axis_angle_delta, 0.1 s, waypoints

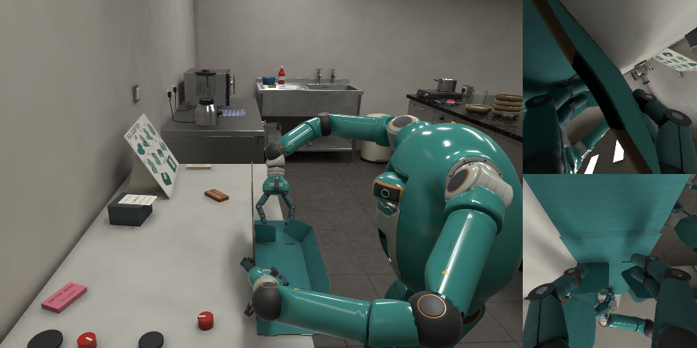R 456 -96 53, -3 55 -83, -100 -8 -1, 60, tips 0 -39 145, 12 37 147, -12 38 147. L 488 173 45, 8 -93 -35, 83 -13 54, 66, tips 0 42 146, 12 -42 147, -12 -41 146. Base. Camera 469 1003 636, 3 -93 -36, -100 -4 2

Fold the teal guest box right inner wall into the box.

right position: 0.1 0.2 -0.1; rotation: 0.82 0.56 0.13 0.5; gripper: 5.9; thumb: 0.0 0.1 0.0; index: 0.0 0.0 0.0; middle: 0.0 0.0 0.0
left position: -0.3 0.1 -1.8; rotation: 0.74 -0.68 0.02 1.0; gripper: 7.9; thumb: 0.0 -0.1 0.0; index: 0.0 -2.8 -0.3; middle: 0.0 0.0 0.0
base: 0.0 0.0 0.0
